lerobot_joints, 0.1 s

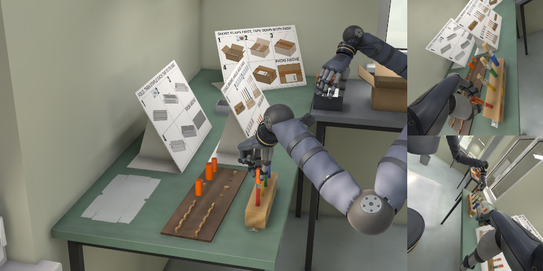R joints -4 59 22 121 108 -86 -46, 370 -301 1023, 6 20 -98, 28 94 21, 96, tips 15 -12 123, 21 106 124, 4 106 125, -13 107 122, -28 104 102. L joints 29 48 -23 115 65 -78 -7, 495 220 948, 0 0 -100, -71 71 0, 10, tips 15 -34 124, 24 -60 125, 6 -59 125, -10 -40 66, -21 -39 60. Torso joints 712. Base. Camera 175 1544 1618, 31 -87 -38, -94 -34 0
{"right_j1.pos": -3.8, "right_j2.pos": 59.1, "right_j3.pos": 21.9, "right_j4.pos": 121.4, "right_j5.pos": 107.5, "right_j6.pos": -86.4, "right_j7.pos": -45.7, "right_grip.pos": 100, "right_thumb_x.pos": 14.9, "right_thumb_y.pos": -12.0, "right_thumb_z.pos": 123.1, "right_index_x.pos": 21.1, "right_index_y.pos": 105.7, "right_index_z.pos": 124.2, "right_middle_x.pos": 4.0, "right_middle_y.pos": 106.3, "right_middle_z.pos": 125.3, "right_ring_x.pos": -12.5, "right_ring_y.pos": 106.7, "right_ring_z.pos": 121.6, "right_little_x.pos": -28.2, "right_little_y.pos": 104.4, "right_little_z.pos": 102.2, "left_j1.pos": 28.7, "left_j2.pos": 48.0, "left_j3.pos": -23.1, "left_j4.pos": 115.3, "left_j5.pos": 64.8, "left_j6.pos": -78.2, "left_j7.pos": -6.8, "left_grip.pos": 11, "left_thumb_x.pos": 15.1, "left_thumb_y.pos": -34.2, "left_thumb_z.pos": 124.4, "left_index_x.pos": 23.7, "left_index_y.pos": -60.2, "left_index_z.pos": 125.3, "left_middle_x.pos": 6.0, "left_middle_y.pos": -58.9, "left_middle_z.pos": 125.0, "left_ring_x.pos": -9.8, "left_ring_y.pos": -40.0, "left_ring_z.pos": 66.2, "left_little_x.pos": -21.4, "left_little_y.pos": -39.1, "left_little_z.pos": 59.7, "t1.pos": 711.7, "forward.pos": 0.0, "left.pos": 0.0, "turn_left.pos": 0.0}

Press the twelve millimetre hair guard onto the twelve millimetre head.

{"right_j1.pos": -3.8, "right_j2.pos": 59.1, "right_j3.pos": 21.9, "right_j4.pos": 121.4, "right_j5.pos": 107.5, "right_j6.pos": -86.4, "right_j7.pos": -45.7, "right_grip.pos": 100, "right_thumb_x.pos": 14.9, "right_thumb_y.pos": -12.0, "right_thumb_z.pos": 123.1, "right_index_x.pos": 21.1, "right_index_y.pos": 105.6, "right_index_z.pos": 124.3, "right_middle_x.pos": 3.9, "right_middle_y.pos": 106.3, "right_middle_z.pos": 125.3, "right_ring_x.pos": -12.6, "right_ring_y.pos": 106.7, "right_ring_z.pos": 121.6, "right_little_x.pos": -28.2, "right_little_y.pos": 104.3, "right_little_z.pos": 102.2, "left_j1.pos": 28.7, "left_j2.pos": 48.0, "left_j3.pos": -23.1, "left_j4.pos": 115.3, "left_j5.pos": 64.8, "left_j6.pos": -78.2, "left_j7.pos": -6.8, "left_grip.pos": 0, "left_thumb_x.pos": 18.1, "left_thumb_y.pos": -60.1, "left_thumb_z.pos": 113.2, "left_index_x.pos": 21.7, "left_index_y.pos": -47.5, "left_index_z.pos": 120.3, "left_middle_x.pos": 5.0, "left_middle_y.pos": -46.8, "left_middle_z.pos": 119.1, "left_ring_x.pos": -9.8, "left_ring_y.pos": -40.0, "left_ring_z.pos": 63.7, "left_little_x.pos": -20.9, "left_little_y.pos": -39.1, "left_little_z.pos": 57.3, "t1.pos": 711.7, "forward.pos": 0.0, "left.pos": 0.0, "turn_left.pos": 0.0}
